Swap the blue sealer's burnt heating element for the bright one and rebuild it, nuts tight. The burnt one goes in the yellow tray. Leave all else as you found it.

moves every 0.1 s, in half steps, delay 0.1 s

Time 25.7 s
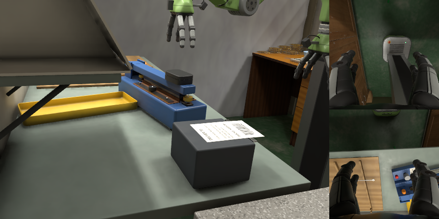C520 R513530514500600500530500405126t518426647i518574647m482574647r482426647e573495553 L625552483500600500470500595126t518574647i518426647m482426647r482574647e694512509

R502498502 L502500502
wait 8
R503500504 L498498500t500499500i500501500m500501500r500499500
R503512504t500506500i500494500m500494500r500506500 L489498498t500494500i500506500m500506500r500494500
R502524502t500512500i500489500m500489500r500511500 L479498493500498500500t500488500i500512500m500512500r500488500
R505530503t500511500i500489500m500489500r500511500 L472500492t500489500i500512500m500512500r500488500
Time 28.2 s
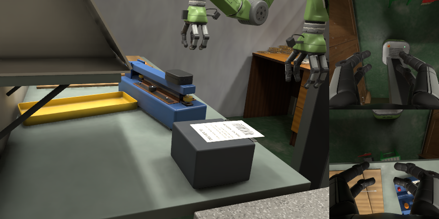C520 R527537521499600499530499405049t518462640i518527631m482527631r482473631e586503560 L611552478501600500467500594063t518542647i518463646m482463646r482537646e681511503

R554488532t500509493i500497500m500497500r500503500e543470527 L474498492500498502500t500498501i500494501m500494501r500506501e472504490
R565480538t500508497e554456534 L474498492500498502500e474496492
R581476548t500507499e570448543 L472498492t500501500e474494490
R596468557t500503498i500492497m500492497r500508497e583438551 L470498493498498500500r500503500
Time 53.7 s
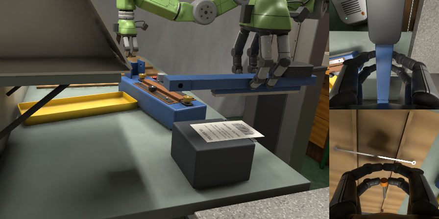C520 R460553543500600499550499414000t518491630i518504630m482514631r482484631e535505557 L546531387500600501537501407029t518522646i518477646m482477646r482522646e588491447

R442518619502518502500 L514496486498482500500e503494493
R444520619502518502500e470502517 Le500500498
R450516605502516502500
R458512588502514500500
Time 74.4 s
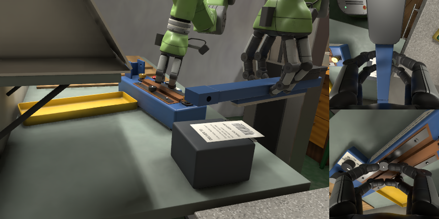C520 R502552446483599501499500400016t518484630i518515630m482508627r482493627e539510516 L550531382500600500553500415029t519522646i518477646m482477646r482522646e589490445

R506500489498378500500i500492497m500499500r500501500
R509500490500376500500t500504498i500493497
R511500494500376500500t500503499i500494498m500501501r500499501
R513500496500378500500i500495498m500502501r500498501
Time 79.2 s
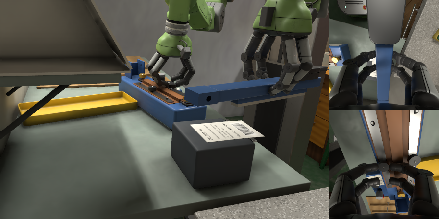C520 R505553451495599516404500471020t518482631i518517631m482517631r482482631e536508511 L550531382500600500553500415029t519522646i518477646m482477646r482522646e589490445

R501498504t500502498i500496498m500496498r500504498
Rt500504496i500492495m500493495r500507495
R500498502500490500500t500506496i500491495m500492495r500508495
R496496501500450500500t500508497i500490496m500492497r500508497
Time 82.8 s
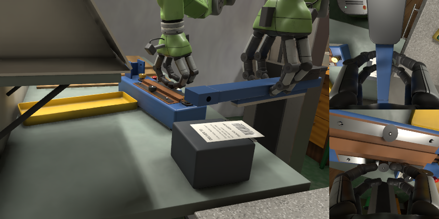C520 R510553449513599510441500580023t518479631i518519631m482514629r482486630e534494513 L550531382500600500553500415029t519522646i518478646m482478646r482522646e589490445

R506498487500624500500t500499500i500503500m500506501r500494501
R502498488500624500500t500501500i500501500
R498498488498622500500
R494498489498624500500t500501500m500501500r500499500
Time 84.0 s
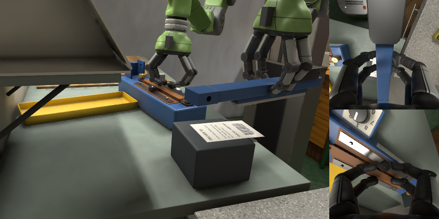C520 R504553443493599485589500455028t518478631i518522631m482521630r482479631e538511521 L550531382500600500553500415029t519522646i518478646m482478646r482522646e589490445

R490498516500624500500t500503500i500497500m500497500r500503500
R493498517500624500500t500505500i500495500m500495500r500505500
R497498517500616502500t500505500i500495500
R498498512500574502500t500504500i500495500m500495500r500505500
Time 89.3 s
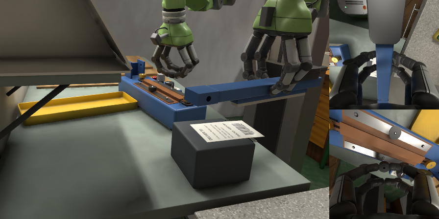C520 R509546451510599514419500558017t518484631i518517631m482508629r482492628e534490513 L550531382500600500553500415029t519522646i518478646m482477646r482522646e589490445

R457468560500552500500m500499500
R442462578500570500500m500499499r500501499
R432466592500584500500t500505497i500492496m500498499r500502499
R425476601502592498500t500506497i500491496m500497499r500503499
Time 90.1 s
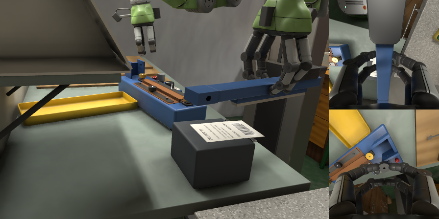C520 R485537481517599498507501600016t518484630i518517631m482507628r482494627e528494535 L550531382500600500553500415029t519522646i518478646m482478646r482522646e589490445

R427514601502592500500m500496498 Li501546470m501546471r501455473
R432532594502586500500 Li501546470m501546471r501455473
R441560583502576500500 Lt499468484i501546470m501546471r501455473
R449582571502566502500 Li501546470m501546471r501455473
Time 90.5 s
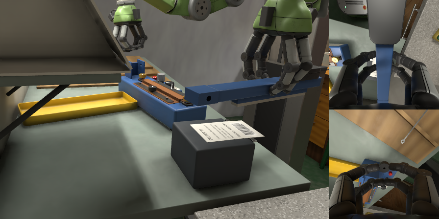C520 R470540501513598488567500574016t518485630i518517631m482506627r482494627e526502544 L550531382500600500553500415029t519522646i518478646m482478646r482522646e589490445

R457588562502556502500 Li501546470m501546471r501455473
R466582550500546502500 Li501546470m501546471r501455473
R477568534500530502500
R489556520500516502500
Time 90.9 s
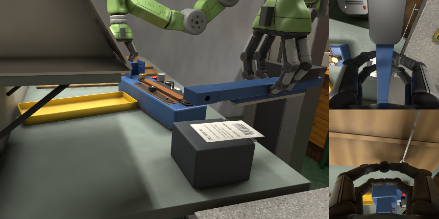C520 R460557514508598484592499540016t518485630i518517631m482506627r482494627e525515550 L550531382500600500553500415029t518523646i518478645m482477646r482522646e589490445

R497542509500508502500
R501530504t500505498i499491496m500497499r500503499
R500516502t500502500i500497499m500499500r500501500
Rt500499500i500501500m500501500r500499500
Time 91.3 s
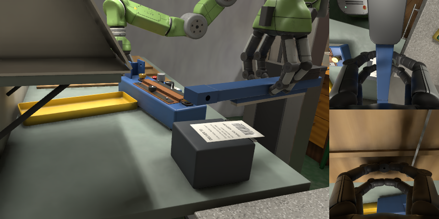C520 R458567516506599484595499532016t518484630i518517631m482506628r482494627e526519551 L550531382500600500553500415029t518523646i518478645m482477646r482522646e589490445

R502500502t500499499i500501500
Rt500498499i500501500m500502500r500498500
Rt500498500i500502500m500503500r500497500
Rt500494500i500505499m500508500r500492500
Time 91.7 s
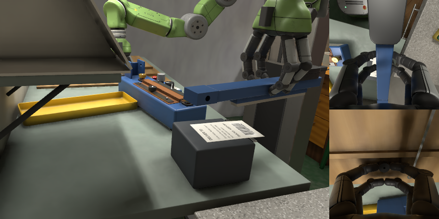C520 R458568516506599484595500533020t518482630i518519632m482508628r482492628e527519551 L550531382500600500553500415029t518523646i518478645m482477646r482522646e589490445

Ri500506499m500512501r500488501
Rt500497500i500503499m500511502r500489502
R500500502i500500499
Ri500498500r500496502
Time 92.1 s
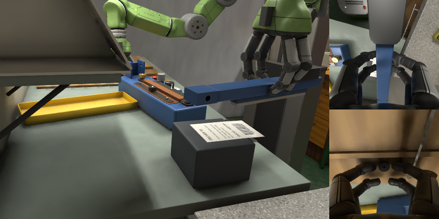C520 R458568516506599484595500533031t518477630i518524631m482518629r482482629e527519551 L550531382500600500553500415029t518523646i518478645m482477646r482522646e589490445

R502500502i500499500m500502501
Rt501501500
hold
hold
R500480502e491508497
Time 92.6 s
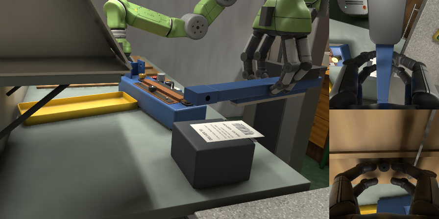C520 R458568516506599484595500533028t519478630i518522630m482522630r482478630e527519551 L550531382500600500553500415029t518523646i518478645m482477646r482522646e589490445

R500462502e487504496
R500458500
R502468502
R504484501
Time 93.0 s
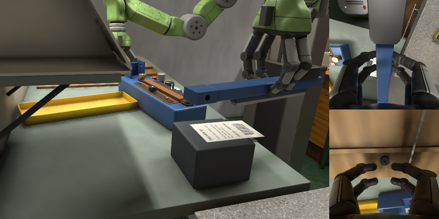C520 R458562516505599484595500532028t519478630i518522630m482522630r482478630e526519551 L550531382500600500553500415029t518523646i518478645m482477646r482522646e589491445

R502494502
hold
hold
hold
hold
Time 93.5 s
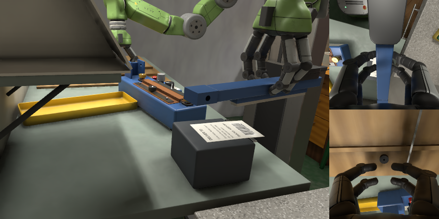C520 R458561516506599484595500533028t519478630i518522630m482522630r482478630e525519550 L550531382500600500553500415029t518523646i518478645m482477646r482522646e589491445

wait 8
R502478502500502500500t500498500i500501500m500502500r500498500
R503456495500508500500
R510436474498530500500
R518426450500556500500
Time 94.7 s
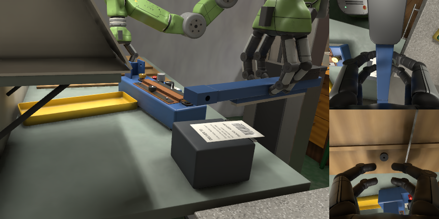C520 R459555515505599484596500528030t519477630i518523630m482523630r482477631e525517549 L550531382500600500553500415029t518523646i518478645m482477646r482522646e589491445

R527424429500582500500
R533428414500598500500
R537446407500608500500
R544468408498612498500
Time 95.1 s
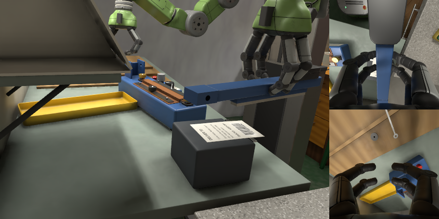C520 R463542502496599484597501478031t519476630i518523630m482524630r482476631e526516545 L550531382500600500553500415029t518523646i518478645m482477646r482522646e589491445

R548486409498614498500
R548494411498614500500
R548498411500614500500
R550498411498614500500
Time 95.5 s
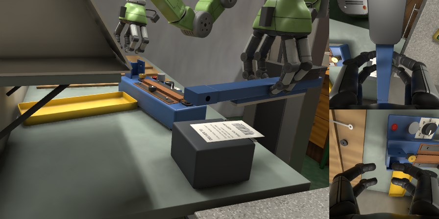C520 R472537482485599492551501414031t519476630i518523630m482524630r482476631e528515534 L550531382500600500553500415029t518523646i518478645m482477646r482522646e589491445

R550498409498614500500
R548502409498616500500
R546514411498616500500 Lt501467484
R543526414496612501500
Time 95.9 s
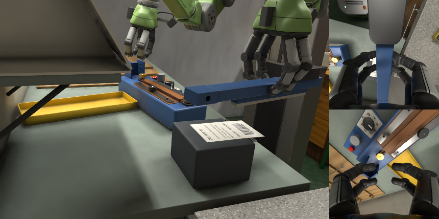C520 R482538463484598506471501404031t519476630i518523630m482524630r482476631e530507519 L550531382500600500553500415029t518523646i518478645m482477646r482522646e589491445

R536532423496600501500
R530532436496584501500
R522524458496560501500
R513514478496536501500
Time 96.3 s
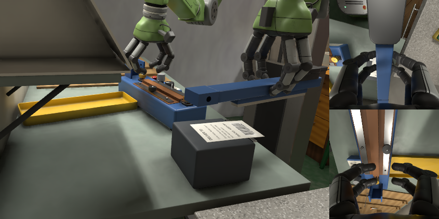C520 R489544446491598516415501447031t519476630i518523630m482524630r482476631e528501504 L550531382500600500553500415029t519522646i518478645m482478646r482522646e589491445

R507506493496516501500
Re498480498
R501498504498500498500
hold
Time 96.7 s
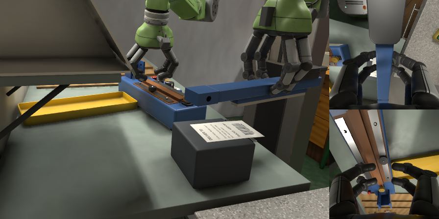C520 R491547442493598516407500462031t519476630i518523630m482524630r482476631e528499501 L550531382500600500553500415029t519522646i518478645m482478646r482522646e589491445

R501498504500500500500
hold
hold
hold
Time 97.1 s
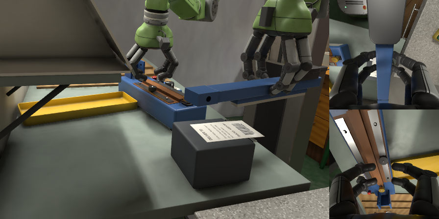C520 R491547442494598516407500462031t519476630i518523630m482524630r482476631e528499501 L550531382500600500553500415029t519522646i518478645m482478646r482522646e589491445

hold
R501496508
hold
hold
hold
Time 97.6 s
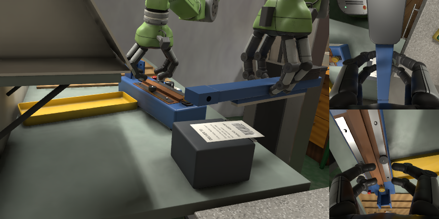C520 R491547442493598516407500462031t519476630i518523630m482524630r482476631e528499501 L550531382500600500553500415029t519522646i518478645m482478646r482522646e589491445

hold
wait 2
R501512506t500502500i500498500m500498500r500502500
R501526506t500505499i500495498m500495498r500505498
R501528506t500502500i500499500m500499500r500501500
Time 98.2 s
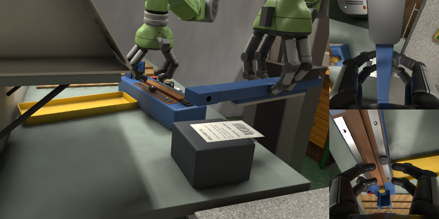C520 R491548443494598516407500462029t519477630i518522630m482523630r482477631e528500501 L550531382500600500553500415029t519522646i518478645m482478646r482522646e589491445

R501520504498500500500t500503499i500496498m500496498r500504498
R501512504t500503501i500497501m500497501r500504501
Ri500496501m500496501
Rt500503500i500497501m500497501r500504501
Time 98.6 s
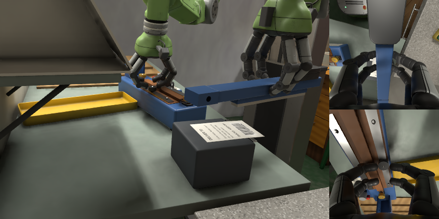C520 R491553442494598516407500462021t519482630i518518630m482519630r482482630e528501502 L550531382500600500553500415029t519522646i518478645m482478646r482522646e589491445

Rt500498500i500496500m500496500r500504500
Rt500500499i500498499m500498499r500502499
Rt500503498i500494497m500495497r500505497
R501498504500492500500m500497498r500503498
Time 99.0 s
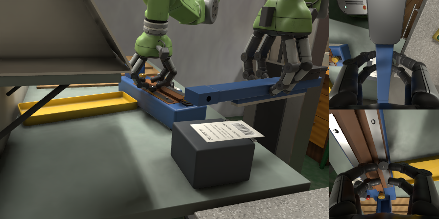C520 R491553442493599516407500462018t519482630i518516630m482515629r482486629e528501502 L550531382500600500553500415029t519522646i518478645m482478646r482522646e589491445

R496498501500452500500t500502499i500497498m500499499r500501499
R491498495500406500500t500503499i500495498m500498500r500502500
R491498493500382500500t500504499
R492498491500378500500
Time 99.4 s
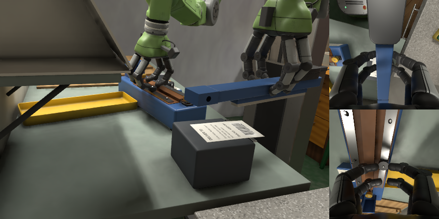C520 R489553441488599512432500426017t519483630i518516630m482513628r482488628e529502503 L550531382500600500553500415029t519522646i518478645m482478646r482522646e589491445

R496500488500378500500
R500500488500378500500i500493498m500499500r500501500
R504500489500378500500
R506500489500378500500
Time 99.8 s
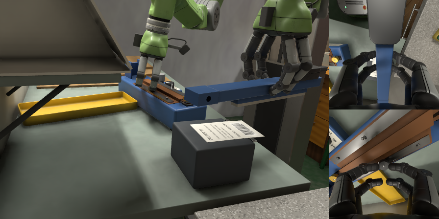C520 R489552437484599496524500403017t519483630i518516631m482511628r482490628e531507508 L550531382500600500553500415029t519522646i518478645m482478646r482522646e589491445

R509500492500376500500i500493497
R513500494498376500500t500504498i500492496m500499499r500501499
R514502498498378500500i500491496m500498499r500502499
R514502500500378500500t500505498m500497499r500503499
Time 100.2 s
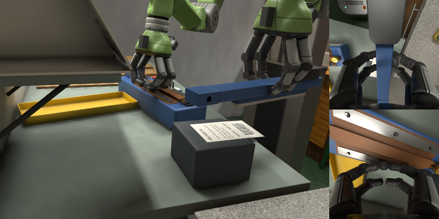C520 R491552434491599485585500447017t519484630i518516630m482510628r482490628e531509510 L550531382500600500553500415029t519522646i518478645m482478646r482522646e589491445

R517502503500378500500i500490495m500497499r500503499
R515502508500378500500t499506497i500489494r500503498
R516502510500378500500i500490495r500501499
R514502514500378500500t500505498i500491496m500501500r500499500
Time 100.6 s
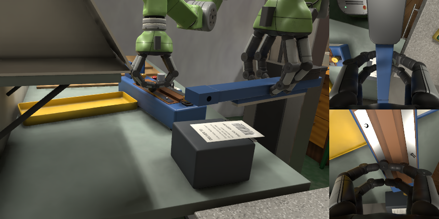C520 R495552434505599484595500532017t518484630i518516630m482508627r482493627e528507511 L550531382500600500553500415029t519522646i518478645m482478646r482522646e589491445

R511500516500376498500t500504498i500492497
R509502519502376498500i500493497m500502501r500498501
R505502519500376500500t500503498r500498501e487476480
R504502522500378500500t500503499e491478479
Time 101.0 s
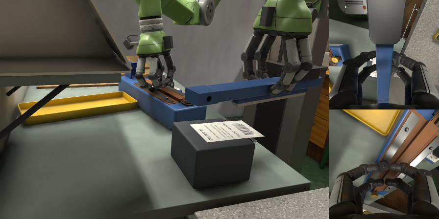C520 R497552437516599494536500593017t518484630i518516630m482509627r482492627e525503508 L550531382500600500553500415029t519522646i518478645m482478646r482522646e589491445

R500500522500378500500e492476477
R495500521502378500500t500504499i500492497m500499500r500501500e496472478
R493502519502376500500t500505498i500491496m500498499r500502499e498476478
R491500518502376500500e503480481
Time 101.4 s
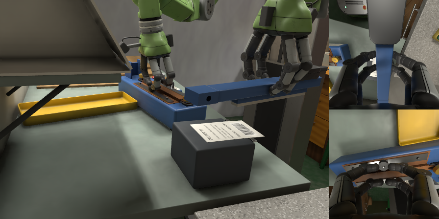C520 R497552440514599508451500587017t518483630i518516630m482509628r482491627e525498504 L550531382500600500553500415029t519522646i518478645m482478646r482522646e589491445

R486500514500376500500
R486502512500384500500t500504498i500494497
R491500510502420500500t500501499i500498499m500501500
R497502507502470500500t500499500i500501500r500499500
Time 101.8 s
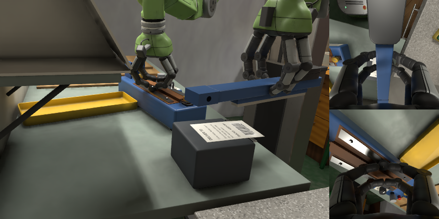C520 R494552443503599516402500522017t518483630i518516630m482508627r482493627e526496502 L550531382500600500553500415029t519522646i518478645m482478646r482522646e589490445

R505502503500538500500t500498500i500501500m500502500r500498500
R512500502500592500500t500497500i500502500m500503500r500497500
R516498497500618500500t500497500i500503500m500503500r500496500
R513498494500624500500t500495500i500506500m500508501r500492501
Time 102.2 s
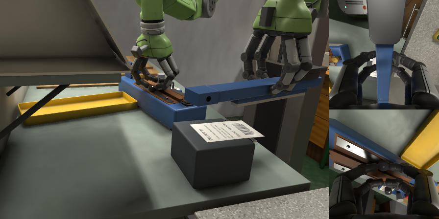C520 R495553442509599515415500553021t518481630i518517630m482510627r482491627e526496502 L550531382500600500553500415029t519522646i518478645m482478646r482522646e589490445

R511496490500624500500i500504501m500509503r500490503
R506496489500624500500t500499501m500508503r500491503
R504498487498624500500m500505503
R502498488498626500500m500503501
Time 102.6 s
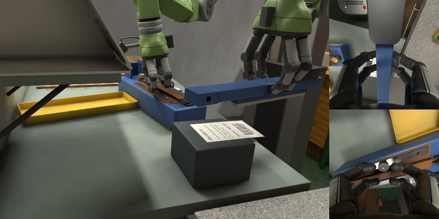C520 R497553439517599503489499599029t518477630i518522630m482519630r482481629e524499504 L550531382500600500553500415029t519522646i518478645m482478646r482522646e589490445

R498498488500624500500r500498501
R494498489500624498500
R490498491498624500500
R487500494500624500500
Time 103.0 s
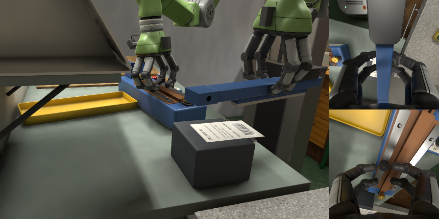C520 R496553435512599488570500572028t518478631i518522631m482521630r482479630e526504508 L550531382500600500553500415029t519522646i518478645m482478646r482522646e589490445

R485498496500624500500
R486498500498624500500
R485498505498624500500
R485498508500624500500
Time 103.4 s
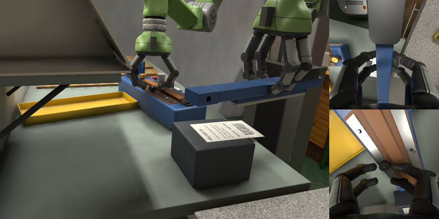C520 R493553434499599483600500491028t518478631i518522631m482521630r482478630e529508511 L550531382500600500553500415029t519522646i518478645m482478646r482522646e589490445

R485496510500624500500
R488498512500624500500
R490498516500624500500
R493498519500624500500
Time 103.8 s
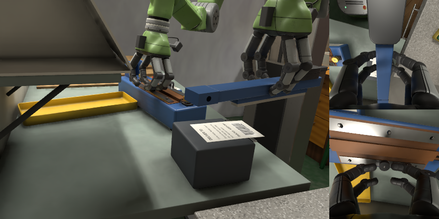C520 R489553436486599491556500417028t518478631i518522631m482521630r482478630e531508510 L550531382500600500553500415029t519522646i518478645m482478646r482522646e589490445

R499498520500624500500
R501498520500624502500
R505498519500622500500
R507498519500624500500t500504500i500497500m500497500r500503500
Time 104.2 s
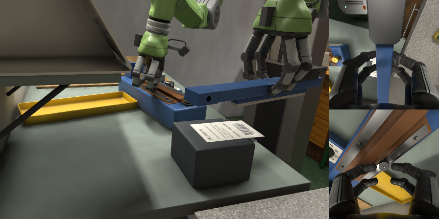C520 R489553440484599505470500405028t518478631i518522631m482521630r482478630e531505507 L550531382500600500553500415029t519522646i518478645m482478646r482522646e589490445

R511498516500624500500t500506500i500495500m500495500r500505500
R512498514500614500500i500495500
R510496511500574500500t500503500i500495500m500495500r500505500
R505496507500528500500t500499499i500499499m500499499r500501499
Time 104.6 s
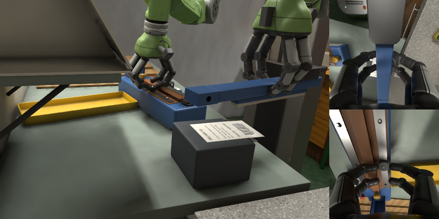C520 R491553442493599516409500458019t518482631i518517631m482517630r482483630e529501503 L550531382500600500553500415029t519522646i518478645m482478646r482522646e589490445

Rt500502498i500496498m500496498r500504498
R501498504t500504496i500492495m500493496r500507496
R500498502500492500500t500505497i500491495m500492496r500508496
R496498499500452500500t500507498i500490496m500492497r500508497
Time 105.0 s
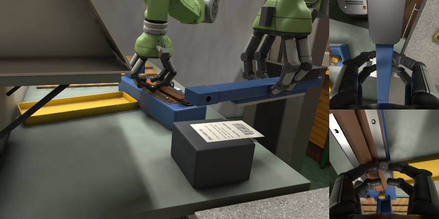C520 R491553443494598516407500462017t518483630i518516630m482512628r482488628e528500502 L550531382500600500553500415029t519522646i518478645m482478646r482522646e589490445

R491498495498406500500i500490496
R491498493498382500500t500508497i500490496
R492500491500378500500i500489496r500502500
R494500489500376500500t500506497i500490496m500499500r500501500
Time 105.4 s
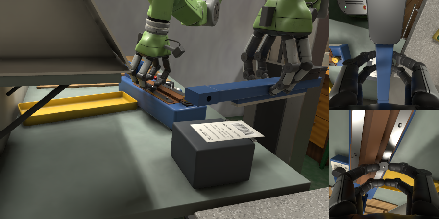C520 R489552440486599508449500414016t518484631i518516630m482507626r482493626e530503504 L550531382500600500553500415029t519522646i518478645m482478646r482522646e589490445

R498500488500376500500t500505498i500491497m500501501r500499501
R502502489500376502500t501503498i500493497m500503502r500497502e503524520
R507502491500378502500t501502499i500495498m500504502r500496502e501520518
R509502492500376500500i500496498m500504502r500496502e497514517
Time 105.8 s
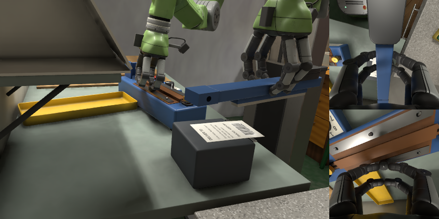C520 R489552436484599494535500406016t518484630i518516631m482508628r482491628e531507508 L550531382500600500553500415029t519522646i518478645m482478646r482522646e589490445

R511502494500378500500t500501500i500496499e492506513
R514502498500378500500i500497499m500502501r500497501e491504510
R516502499500376500500i500495498r500499500e488498504
R517502503500376500500t500502499i500493497m500498499r500502499e486494498
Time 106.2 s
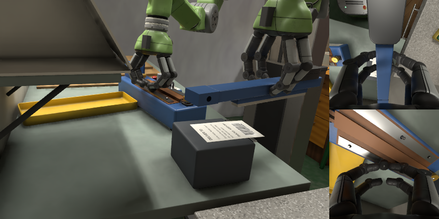C520 R492552434494599484594500467016t519484631i518516631m482512629r482488629e530509511 L550531382500600500553500415029t519522646i518478645m482478646r482522646e589491445

R517502507500378498500t500503499e485490494
R516502510500378498500
R514502514500376500500
R511502516500376500500
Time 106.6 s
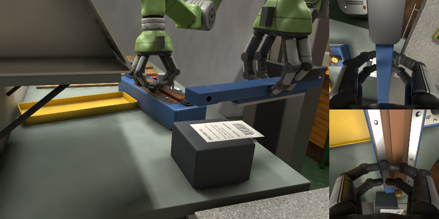C520 R496552434509599486586500551016t519484631i518516630m482510628r482490628e527507510 L550531382500600500553500415029t519522646i518478645m482478646r482522646e589491445

R509502519500376500500
R506502521500376498500
R502502522500376498500
R497502521500378500500
